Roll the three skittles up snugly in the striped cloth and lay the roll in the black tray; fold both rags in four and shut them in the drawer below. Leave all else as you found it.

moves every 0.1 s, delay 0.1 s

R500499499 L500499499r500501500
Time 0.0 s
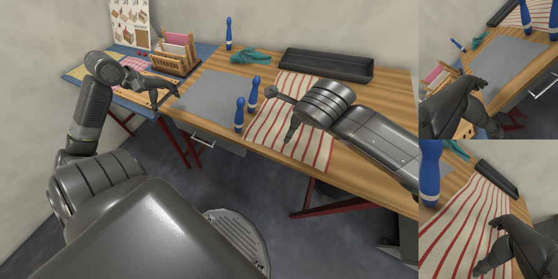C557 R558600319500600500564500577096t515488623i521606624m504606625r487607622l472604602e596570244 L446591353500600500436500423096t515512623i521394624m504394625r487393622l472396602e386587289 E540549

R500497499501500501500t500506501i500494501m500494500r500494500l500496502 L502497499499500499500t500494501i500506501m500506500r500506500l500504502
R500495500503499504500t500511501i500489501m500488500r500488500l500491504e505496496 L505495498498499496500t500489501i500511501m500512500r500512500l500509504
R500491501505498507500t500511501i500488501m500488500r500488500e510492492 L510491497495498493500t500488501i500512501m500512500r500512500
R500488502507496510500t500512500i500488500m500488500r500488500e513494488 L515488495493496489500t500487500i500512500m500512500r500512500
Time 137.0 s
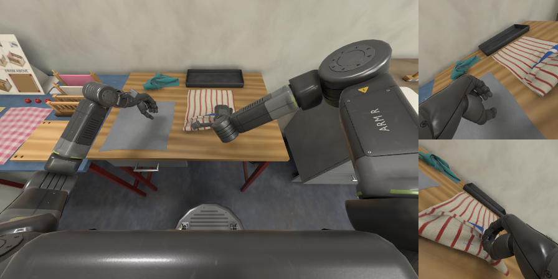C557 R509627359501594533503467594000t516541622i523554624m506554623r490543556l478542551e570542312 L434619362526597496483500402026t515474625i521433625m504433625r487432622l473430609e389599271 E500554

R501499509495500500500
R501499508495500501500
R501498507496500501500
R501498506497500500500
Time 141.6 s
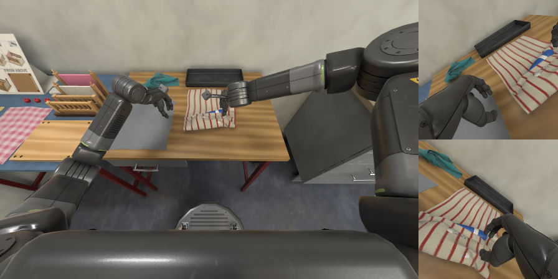C557 R515618366493600507501493600034t515522624i524571625m506571625r490540566l479539560e581533308 L452618363519598494492495400036t515479624i523428625m506428625r490460566l478461559e400601281 E500554

R514496503495500502500 L520498501499498502500t500495499i500502500m500502500r500500499
R515496503495500503500 L520499501499498502500t500502501i500499501m500499501r500500501l500500501
R516497503495500503500e517506494 L520499501499497502500
R517498503495500503500e518510494 L521499502499497502500m500499500e515497512
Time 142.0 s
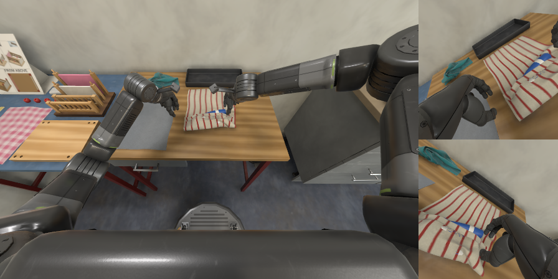C557 R520617367490600500500500600034t515522624i524571625m506571625r490540566l479539560e585532306 L459618364517598493495494400032t515476624i523430626m506429625r490460566l479461559e406601285 E500554

R517499502495500502500 L519499502499497502500t500501500
R516497503496500502500 L517498501499498502500
R513499501496500502500 L513499500
R509499501 L509499500499499501500
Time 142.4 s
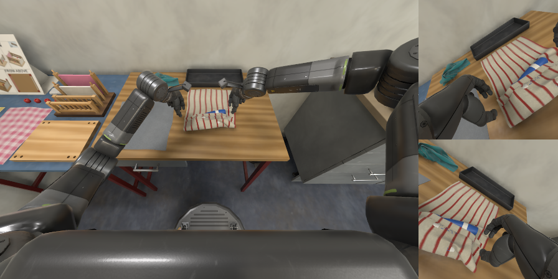C557 R526617368487599493500507600034t515522624i524571625m506571625r490540566l479539560e590535304 L466619365514599492499492400034t515477624i523429626m506428625r490460566l479461560e411600289 E500554

R505499500 L505499500
hold
hold
hold
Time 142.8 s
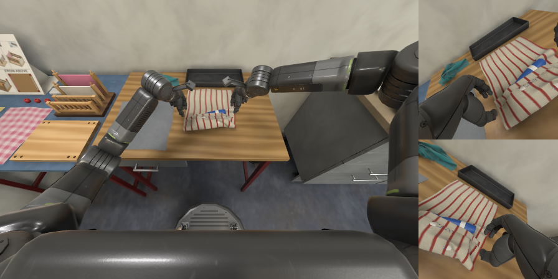C557 R528617369486599492500508600034t515522624i524571625m506571625r490540566l479539560e592535303 L468619365514599491500491400034t515478624i523429626m506428625r490460566l479461560e413600290 E500554

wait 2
R499498499499500500500 L499499499
hold
R499498499500500500500
R500499499
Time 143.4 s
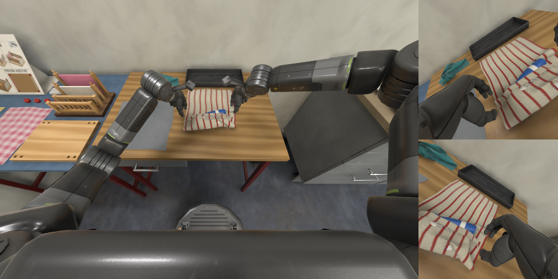C557 R528617369486599491500509600034t515522624i524571625m506571625r490540566l479539560e592535303 L468619365514599491500491400034t515478624i523429626m506428625r490460566l479461560e413600290 E500554

hold
hold
R499502500t500499500i500501500m500501500 L501501500501500500500t500502500i500498500m500498500
R498505501501500499500 L503503500502500501500
R496509502503500499500 L505507501503500502500
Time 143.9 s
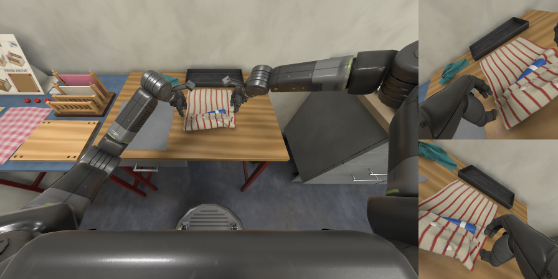C557 R528617369486599492500509600034t515522624i524571625m506571625r490540566l479539560e592535303 L468619365514599492500492400035t515478624i523429626m506428625r490460566l479461560e413600290 E500554

R496511503504500498500 L507510501504500502500
R496514504504500498500 L507513502504500502500
R496515503505500498500 L506514501505500502500
R496516502505500498500 L505515501505500502500
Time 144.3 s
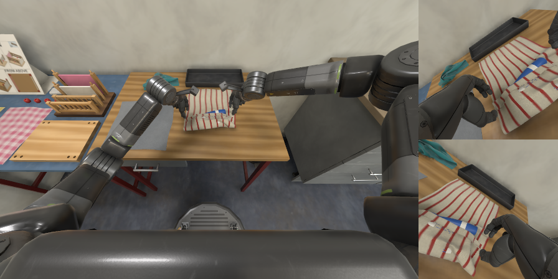C557 R527622370488599495500505600036t514521624i524572625m506572625r490540566l479539560e590538305 L470623366512599496500496400038t515479624i523427626m506427625r490460566l479461560e414602289 E500554

R497516501505500498500 L504515500505500502500
R498516500 L502515499
R499516500502500499500 L500515499
R499515499 L500513499
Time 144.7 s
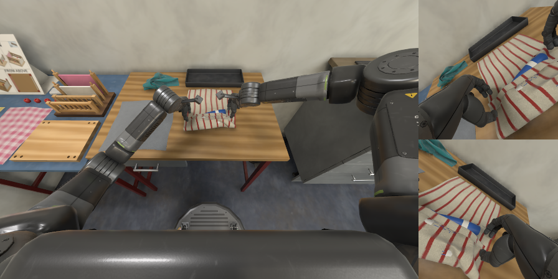C557 R526628371491600501500499600036t514521624i524572625m506572625r490540566l479539560e588543307 L472629367509600501500501400038t515479624i523427626m506427625r490460566l479461560e415605286 E500554

R500514499 L500512499
R500509499 L500508499
R500505499 L500505499
R500502499 L500502499
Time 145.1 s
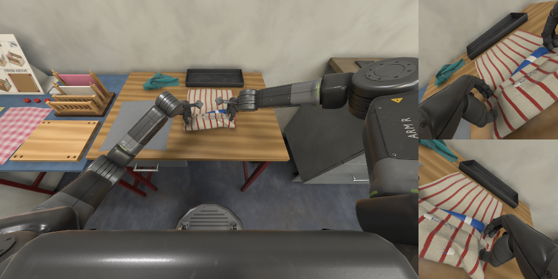C557 R526634371491600502500498600036t514521624i524572625m506572625r490540566l479539560e587546307 L472634367509600502500502400038t515479624i523427626m506427625r490460566l479461560e415607285 E500554

hold
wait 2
Rt501504500i500495500m500495500 Lt500495500i500506500m500505500
hold
Rt500504500i500495500m500495500 Lt500495500i500507499m500505500
